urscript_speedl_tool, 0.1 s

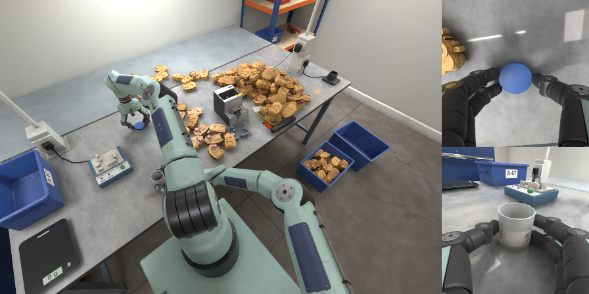R -281 799 405, -98 21 4, 4 0 100, 49, tips 0 -36 176, 15 36 178, -15 35 178. L -476 798 758, 1 100 1, -83 2 -56, 52, tips 0 39 177, 15 -35 178, -15 -35 178. Camera 827, 0 80 60, 100 0 0

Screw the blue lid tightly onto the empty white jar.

speedl(in_tool([0.000, 0.000, 0.000, 0.00, 0.00, 0.00]), a=5) # right
rq_move(198) # right
set_thumb([0.000, 0.000, 0.000]) # right
set_index([0.000, 0.000, 0.000]) # right
set_middle([0.000, 0.000, 0.000]) # right
speedl(in_tool([0.068, 0.009, -0.087, 0.01, 0.00, -0.29]), a=5) # left
rq_move(193) # left
set_thumb([0.000, 0.000, 0.000]) # left
set_index([0.000, 0.000, 0.000]) # left
set_middle([0.000, 0.000, 0.000]) # left
